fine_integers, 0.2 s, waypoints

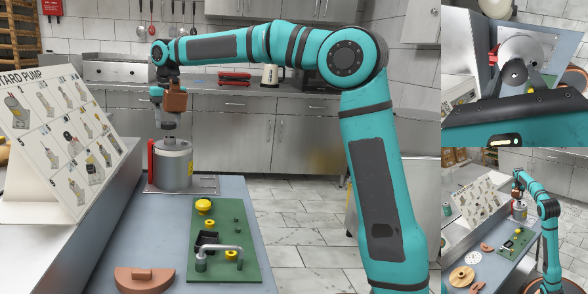R 435 -646 220, 0 0 -100, -100 0 0, 53. Camera 666 336 469, -38 -87 -31, -92 38 5
43488,-64550,22034,22256,-22154,-59,5280

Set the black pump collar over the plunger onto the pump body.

42955,-64585,19672,22258,-22156,-62,4789
